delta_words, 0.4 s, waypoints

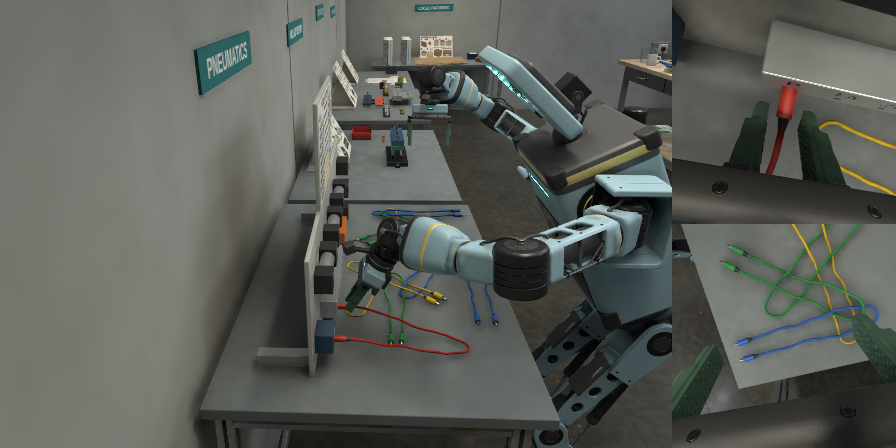R 295 476 1731, -3 97 -25, -99 -1 10, 110. L 21 689 1098, -51 86 4, 7 -1 100, 26. Base. Camera 761, -1 40 91, 100 2 0

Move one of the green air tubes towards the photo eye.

R right 0 L right 45 up 36 away 18 tipnear 1 cw 12 tipright 2 B500500500
